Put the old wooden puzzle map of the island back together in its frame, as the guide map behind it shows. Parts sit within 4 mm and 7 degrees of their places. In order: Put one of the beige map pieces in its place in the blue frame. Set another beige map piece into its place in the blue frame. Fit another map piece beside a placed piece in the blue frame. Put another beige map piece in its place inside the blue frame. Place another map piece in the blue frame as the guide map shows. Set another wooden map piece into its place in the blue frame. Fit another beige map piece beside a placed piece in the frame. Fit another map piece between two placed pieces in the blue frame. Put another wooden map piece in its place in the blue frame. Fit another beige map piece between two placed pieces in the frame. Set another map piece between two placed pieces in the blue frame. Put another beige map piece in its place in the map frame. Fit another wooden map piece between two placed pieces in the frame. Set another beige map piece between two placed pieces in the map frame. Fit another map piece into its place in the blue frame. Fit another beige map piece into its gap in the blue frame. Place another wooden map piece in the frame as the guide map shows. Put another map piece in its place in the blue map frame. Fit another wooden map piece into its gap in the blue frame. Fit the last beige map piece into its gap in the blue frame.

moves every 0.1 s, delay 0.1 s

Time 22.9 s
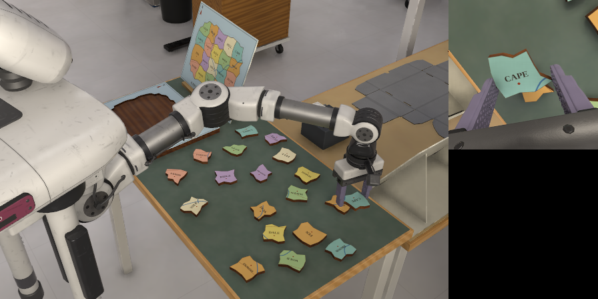C538 R576728489500600501408501460064e489668510

R450500542500477501500
R450500542500477501500e449488531
R450500543500477501500e448487526
R450500543499477500500e446489523
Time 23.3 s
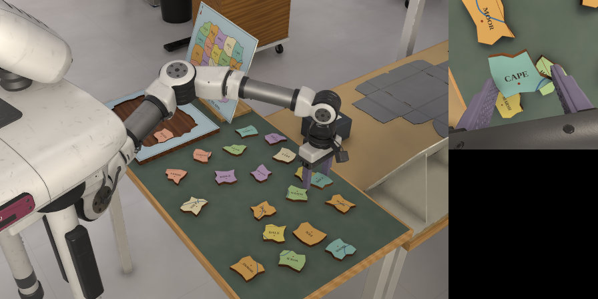C538 R555728507500600501426500432064e468663526

R450500542499478500500
R450500542500478501500
R450500542500478501500
R450500542500477501500e449501510
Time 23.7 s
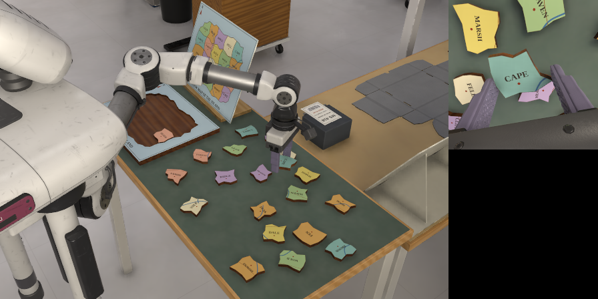C538 R534728525500600500453500412064e445659535

R450500542500477500500e449508509
R450501542500478500500e451506505
R450500543500478501500
R451500542500478501500
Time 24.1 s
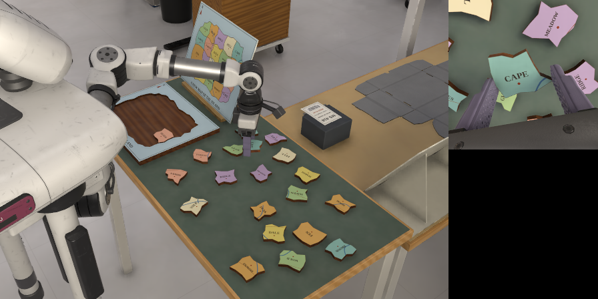C538 R512728543500600500484500401064e423660538

R451500543500478500500
R450500543501478500500
R450500542501478501500
R452499541500478501500
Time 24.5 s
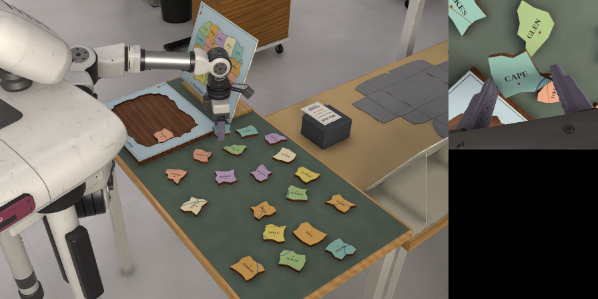C538 R491728561500600500517500402064e405660536

R457500537500480500500
R463501531500483500500
R473502522500488500500
R483504515500493500500
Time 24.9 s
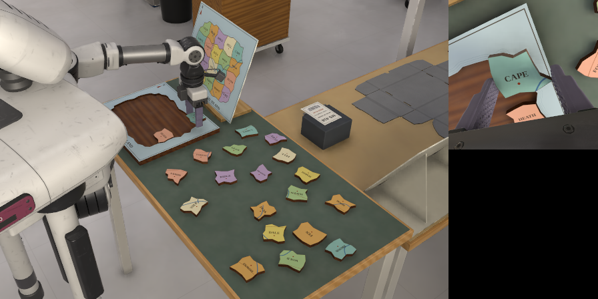C538 R473728576499600500545500411064e395660533

R492508507501497500500
R497511502
R500512500
R501512500
